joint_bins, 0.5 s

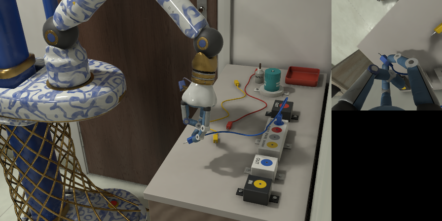R joints 4 44 -17 87 -6 53 -30, 542 -201 97, -11 -26 -96, 94 27 -18, 19, tips 0 27 100, 12 3 145, -12 3 144. Torso joints 535. Base. Camera 796 -1103 712, -30 82 -49, 95 31 -6

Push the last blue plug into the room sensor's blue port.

132 109 131 161 146 57 147 8 128 128 128 128 128 128 128 128 128 128 128 128 128
